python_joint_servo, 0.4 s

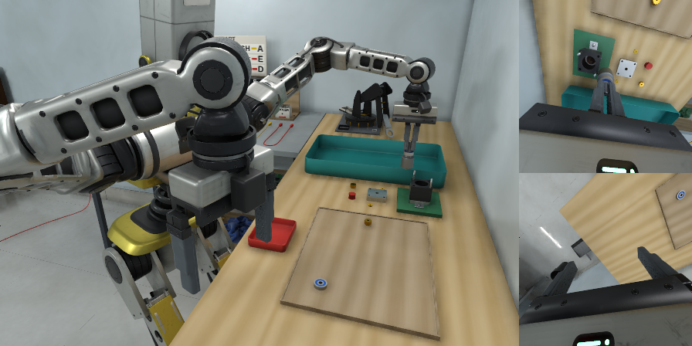R joints 125 44 -101 83 -67 107 -141, 462 -257 1099, 0 0 -100, 0 100 0, 110. L joints -13 116 3 83 117 -83 107, 385 530 981, 0 1 -100, -93 -36 0, 7. Torso joints 337. Base. Camera 732 -503 1369, -60 68 -42, 75 66 -3
right.servo_j([2.175, 0.773, -1.756, 1.440, -1.171, 1.864, -2.455])
right.gripper.move(0.110)
left.servo_j([-0.227, 2.033, 0.057, 1.453, 2.038, -1.444, 1.859])
left.gripper.move(0.007)
torso.move(0.337)
base.move(0.000, 0.000, 0.000)

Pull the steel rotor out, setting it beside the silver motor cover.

right.servo_j([2.173, 0.775, -1.757, 1.444, -1.172, 1.861, -2.455])
left.servo_j([0.241, 1.966, -0.445, 1.784, 1.913, -1.322, 1.974])
left.gripper.move(0.000)
torso.move(0.339)
